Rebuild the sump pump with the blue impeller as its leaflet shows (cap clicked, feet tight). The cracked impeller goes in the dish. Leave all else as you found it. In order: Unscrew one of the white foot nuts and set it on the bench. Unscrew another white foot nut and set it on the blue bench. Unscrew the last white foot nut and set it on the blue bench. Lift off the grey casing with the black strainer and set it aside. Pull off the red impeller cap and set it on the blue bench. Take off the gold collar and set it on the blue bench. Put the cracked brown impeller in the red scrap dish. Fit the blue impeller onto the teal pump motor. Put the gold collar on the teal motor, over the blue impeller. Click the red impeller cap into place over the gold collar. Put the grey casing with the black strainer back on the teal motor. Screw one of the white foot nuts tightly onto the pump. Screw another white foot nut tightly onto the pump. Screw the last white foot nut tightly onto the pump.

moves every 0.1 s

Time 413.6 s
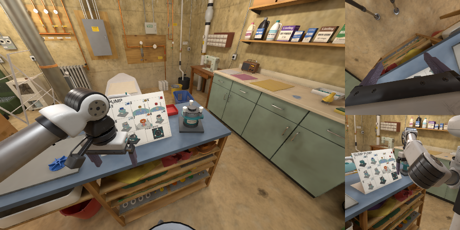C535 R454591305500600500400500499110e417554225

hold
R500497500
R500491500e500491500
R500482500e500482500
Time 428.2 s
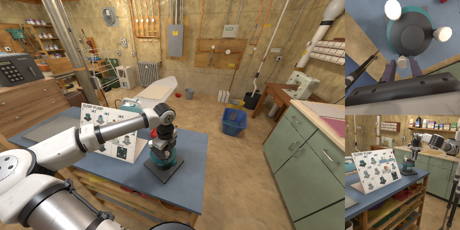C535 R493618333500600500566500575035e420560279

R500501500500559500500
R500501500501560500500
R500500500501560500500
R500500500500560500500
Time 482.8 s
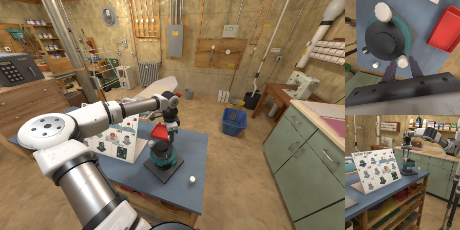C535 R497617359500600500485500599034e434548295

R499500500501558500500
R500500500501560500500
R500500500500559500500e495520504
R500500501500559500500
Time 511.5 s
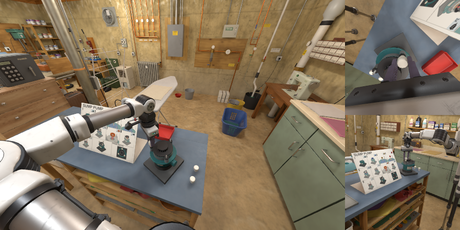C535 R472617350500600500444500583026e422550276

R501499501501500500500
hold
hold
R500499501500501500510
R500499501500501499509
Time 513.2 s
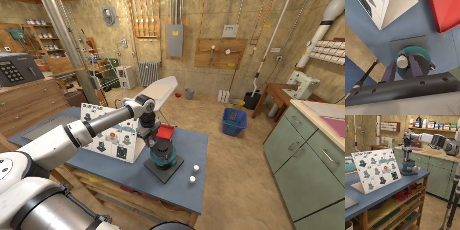C535 R473617350500600500567500575035e419559277

R500500500500560500500
R500500500501560500500e497516502
R499500500501560500500
R500500500500560500500
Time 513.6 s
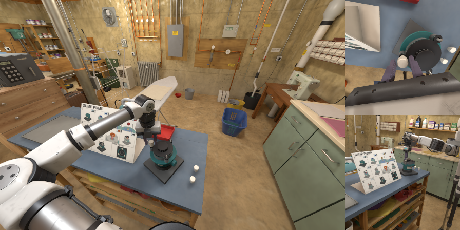C535 R472617350500600500600500496035e418566278

R500500500500560500500
R500501500500560500500
R500501500500560500500
R500500500501559500500
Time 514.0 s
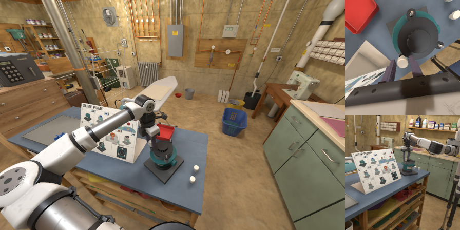C535 R473617350500600500561500420035e418571279

R500499500501559500500e500498499
R500500500500560500500e501494500
R500500500500560500500
R500500500500560500500
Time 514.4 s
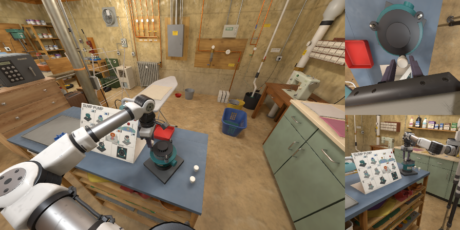C535 R473617350500600500478500402035e418571279

R500500500500560500500e500503501
R500500500500560500500e500492498
R500500500501560500500
R500500500501560500500
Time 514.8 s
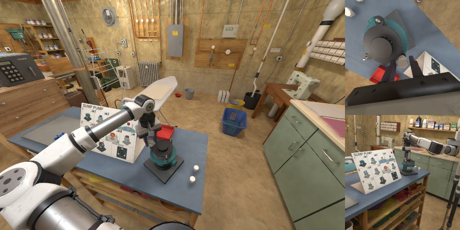C535 R473617350500600500411500455035e418571279

R500500500500560500483
R500500500500560500500
R500500500500556500500
R500501500501535500500
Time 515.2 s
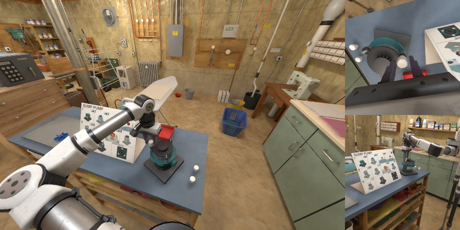C535 R473617350501600500406501534029e418575280

R500501500501509500500
R499501500500478501500
R499501500499454501500
R499500500500442500500
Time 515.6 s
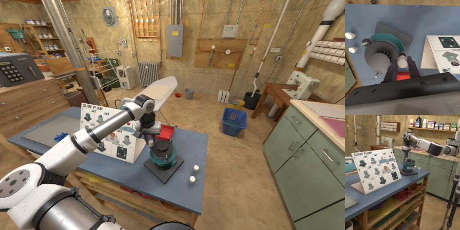C535 R473617350500600500400500495026e418574280

R499500500500440500500
R500500500499440500500
R500500500500440500500
R500500500499440500500
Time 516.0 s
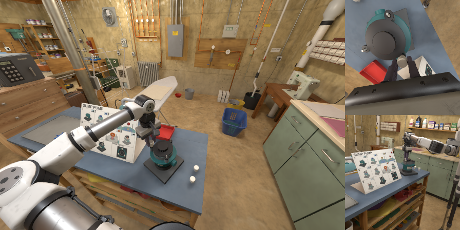C535 R473617350500600500440500420026e418569279

R500500500499440500500
R500500500500440500500
R500500500500441500500
R500500500499441500500
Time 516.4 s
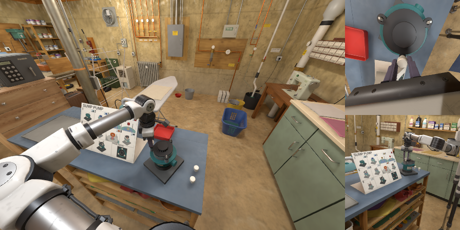C535 R472617350500600500523500403026e418563277

R501500500500440499500
R501500501500440499500
R501500501499440499500
R501499501500440499500
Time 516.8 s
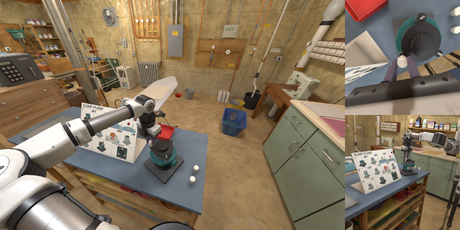C535 R472617350500600500590500455026e420557276

R501499501500440499500
R501499501500440499500e502494500
R500499501500441499500e499504501
R501499501500441499500
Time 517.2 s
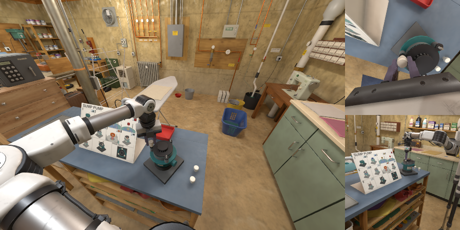C535 R472617349499600500592501540026e421553276

R500499501500440499500e499503500
R500499501500440499500e499503500
R500499501500440499500e500499499
R500499501500440499500e499503500
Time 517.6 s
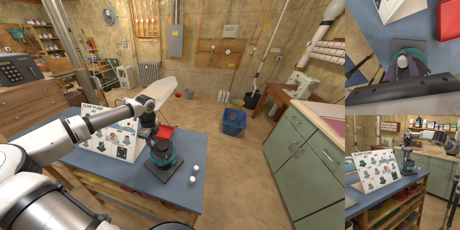C535 R473617350500600500528500596026e421552276

R500499501500440499500
R500499501500440500500
R500499501500444500500e505484497
R500499501500465500500
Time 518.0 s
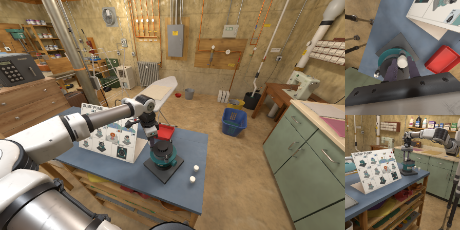C535 R472617350500600500449500586026e422549275

R500499501500487500500
hold
hold
R500500500500500500500
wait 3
R500500500500500500510
R500500500500500500508
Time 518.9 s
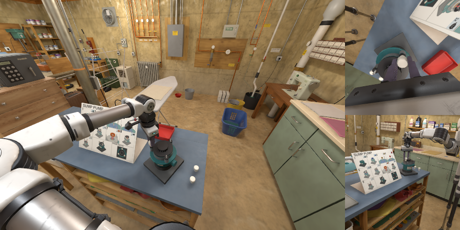C535 R472617350500600500445500583026e423548275

R500500500500501500500
hold
hold
hold
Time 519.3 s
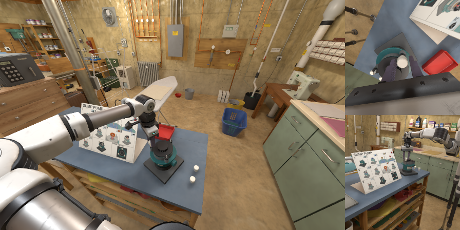C535 R472617350500600500445500584034e423548275

R500500500500501500500
R500500500500519500500
R500500500500543500500
R500500500500556500500
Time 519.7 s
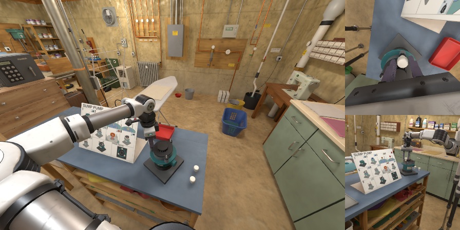C535 R473617350500600500483500598034e422550275

R500500501501559500500
R500500500501560500500
R500500500500560500500
R500500500500559500500
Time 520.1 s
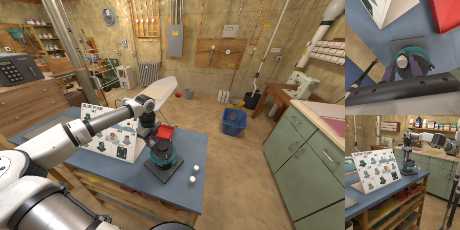C535 R473617350500600500564500577034e420557277

R499500500500559500500e496518503
R499500499501560500500
R500500500501560500500
R500500500500559501500
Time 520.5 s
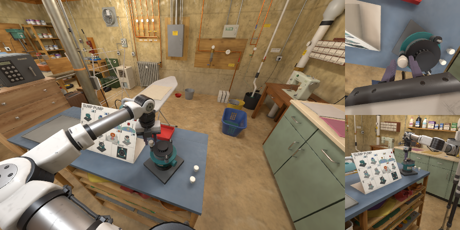C535 R473617350500600500600500500034e418565277

R500501500500559501500
R500501500500560500500
R500500500500560500500
R500500500500559500500
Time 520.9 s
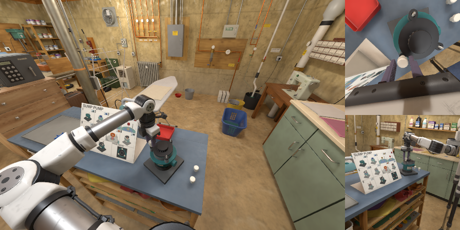C535 R473617350500600500564500423034e418569279

R500500500500559500500
R500500500500560500500e500500500
R500500500500560500500e501495500
R500500500500559500500
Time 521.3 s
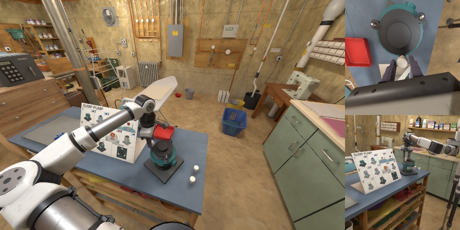C535 R473617350500600500482500402034e418570279

R500500500500559500500
R500500500500560500500e500500500
R500500500500560500500e500492498
R500500500500559500500
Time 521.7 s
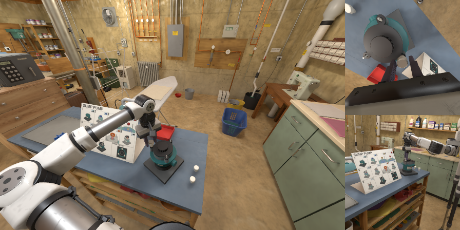C535 R473617350500600500413500450034e418570279

R500500500501559500484
R500500500500560500500
R500500500500558500500
R500500500500540500500
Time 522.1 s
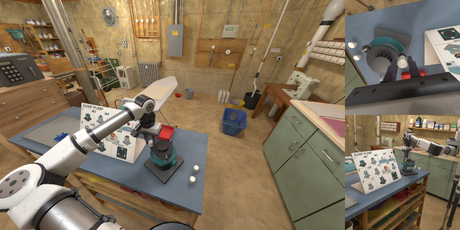C535 R473617350500600500405500531027e418574280

hold
R500501500500484500500
R500501500500457500500
R500500500500443500500
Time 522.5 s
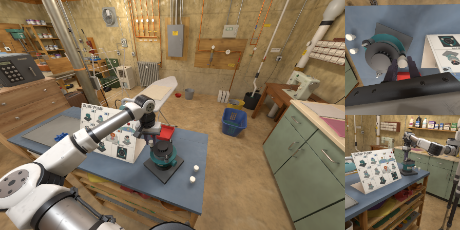C535 R473617350500600500400500498026e418573280

R500500500500440500500
R500500500500440500500
R500500500500441500500
R500500500500441500500
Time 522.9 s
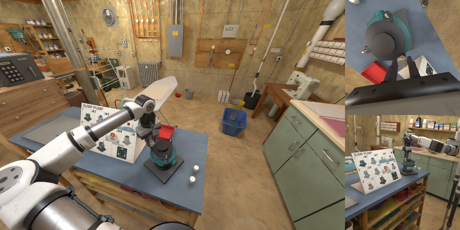C535 R473617350500600500437500422026e418568278

R500500500499440500500
R500500500499440499500
R500500500500440500500
R500500500500440500500
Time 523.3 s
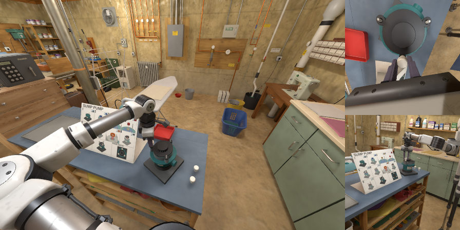C535 R473617350500600500520500402026e419563277

R500500500500440499500
R500500500499441500500
R500500500499441500500
R501500500500440499500
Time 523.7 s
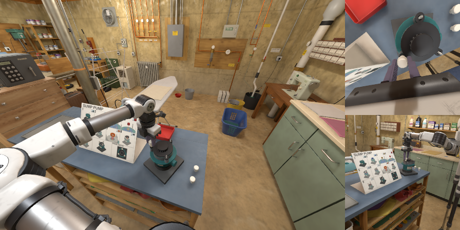C535 R473617350500600500588500452026e420556276

R501499500500440499500
R500499500500440500500e500499499
R500499501500440500500
R500500501499440500500e500502501
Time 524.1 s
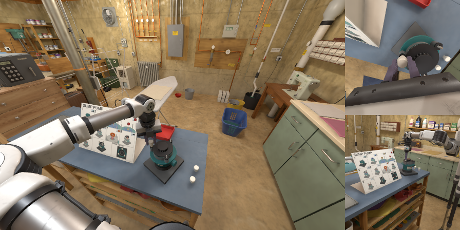C535 R472617350500600500593500537026e421552275

R500500500500441500500e499504501
R501500500500441500500
R500500500500440500500e500500500
R500499500500440500500e500500500
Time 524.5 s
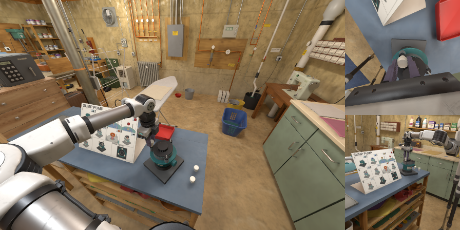C535 R472617350500600500531500595026e421552276

R500499500500440499500e498504499
R500497500500440499500e500501500
R500497500500442500500
R500497500499460500500
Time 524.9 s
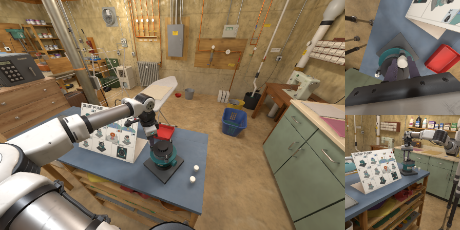C535 R473615350500600500450500587026e421551275

hold
R500500500500497500500
hold
hold
R500490500
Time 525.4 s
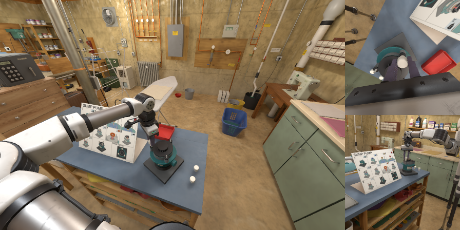C535 R473615350500600500444500583026e422550275

R500481500500501500500
R497479498500508500500
R492484495500517500500
R485494491500531500500e490514488
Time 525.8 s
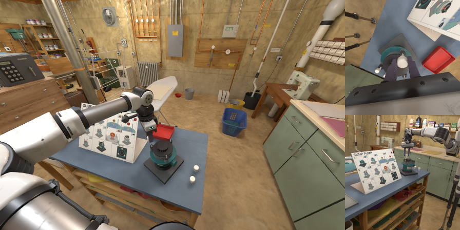C535 R471608349500600500455500589026e422547273

R479504487500543500500
R477511485500549500500
R476513485500551500500
R476519486500552501500
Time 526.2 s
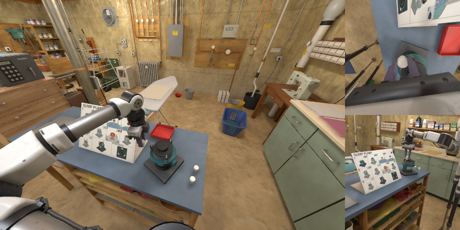C535 R462611343501600500521500598026e416558265

R475525486500551501500
R475533486500551500500
R476538485500551500500
R477543486501550500500
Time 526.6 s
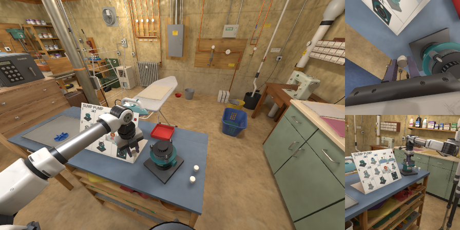C535 R452624337500600499582500557026e412570256

R479545487501546500500
R483548490500536501500
R488548493500525501500
R494539497500513500500
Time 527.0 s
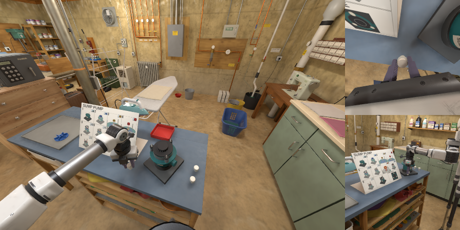C535 R445644332500600500600500507026e410582249

R498528499
R500518500
R501511500
R500505500
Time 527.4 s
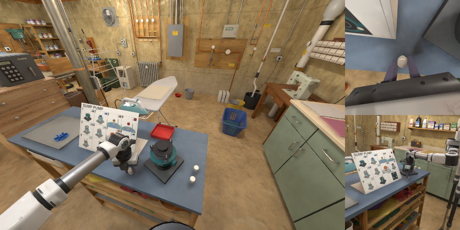C535 R444653332500600500600500503026e410586248

R500502500
hold
hold
R500501500500500500513
R500500500
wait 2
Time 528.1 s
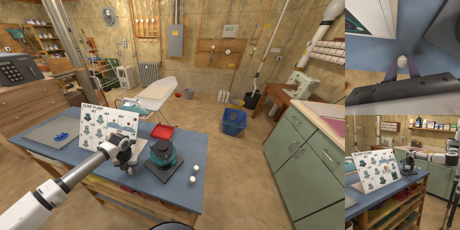C535 R444653332500600500600500503026e410586248

hold
hold
hold
hold
R500487500
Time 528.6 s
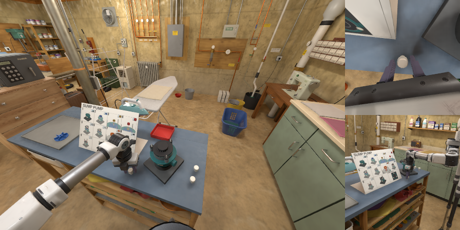C535 R444653332500600500600500503039e410586248

R500473500e500491500
R502460500e499484501
R505452501500499500500
R510448503500498500500
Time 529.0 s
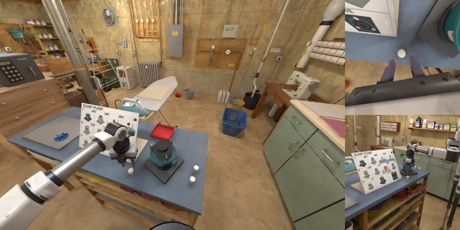C535 R445635332500600500600500504039e410580249

R515449505500497500540
R523454508500495500540
R532460511500494500540
R540469514499492499540
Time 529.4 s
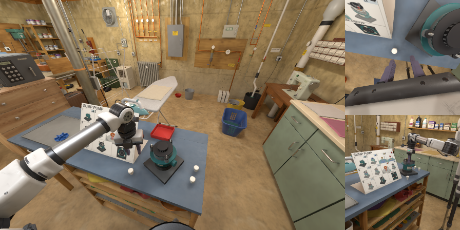C535 R456617336500600500599500512043e412568256

R545477515499491499540
R548484517500490500540
R550489517500489500540
R549492517500490500531
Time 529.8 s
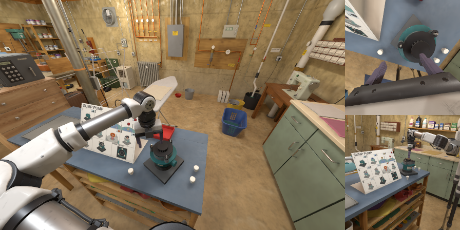C535 R477610343500600500596500527096e418560273

R544495515500491499500e518492537
R529505510500494499500
R514515505500497500500
R505513502
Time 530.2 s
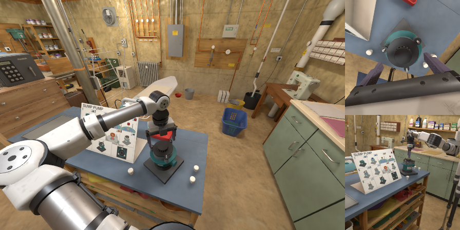C535 R487613347499600500594501534110e423558284

hold
R500501500
hold
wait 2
R500507500
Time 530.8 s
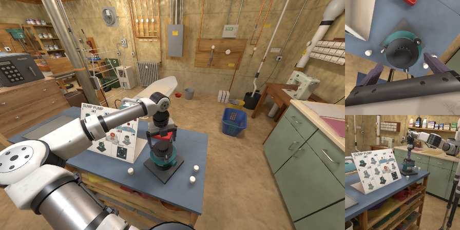C535 R488613347500600500594500534110e423559285

R500514500
R500518500
R500519500
R500520500500499499500
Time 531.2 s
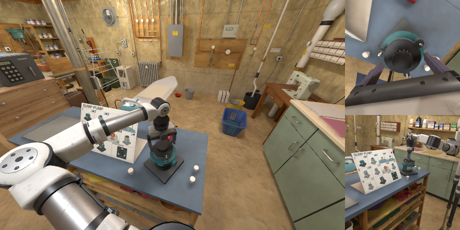C535 R488620347500600500594500534110e422562285

R499520499
R499518500
R499517500501500500486
R500511500
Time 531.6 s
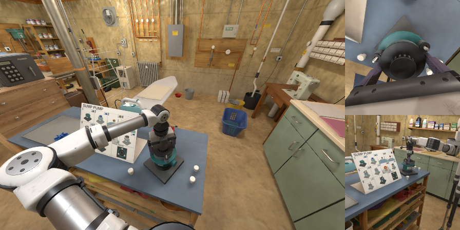C535 R487628347501600500594499535110e421566285

hold
R500501500
hold
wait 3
R500491500
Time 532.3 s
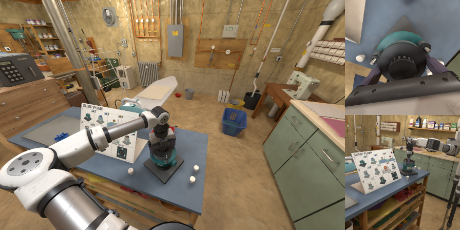C535 R487629347501600500594499535105e421566285

R500481499
R500473499
R500468500
R501468500
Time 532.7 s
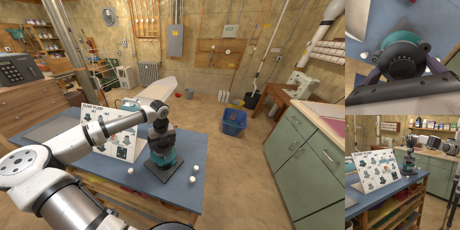C535 R487620347501600500594499535105e422562284

R505471502
R518481508e512492517
R532490516e520496531
R542498521
